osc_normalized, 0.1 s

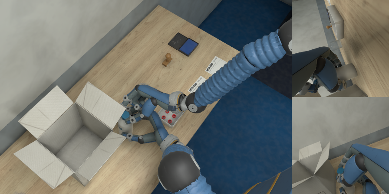R 764 -10 202, 32 70 -64, 91 -42 -1, 12, tips 23 48 197, 30 100 200, 11 72 102, -19 68 90. L 759 -13 77, 83 47 -31, -49 87 0, 60, tips 26 -30 198, 36 -117 200, 7 -117 200, -22 -115 194. Camera 416 380 1329, 26 -40 -88, -80 -61 4

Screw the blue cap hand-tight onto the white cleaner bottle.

[0.000, 0.001, 0.000, 0.000, 0.000, 0.000, 1.00, 0.000, 0.000, 0.000, 0.000, 0.000, 0.000, 0.000, 0.000, 0.000, 0.000, 0.000, 0.000, 0.000, 0.001, 0.000, 0.000, 0.000, 0.000, 0.41, 0.000, 0.000, 0.000, 0.000, 0.000, 0.000, 0.000, 0.000, 0.000, 0.000, 0.000, 0.000]
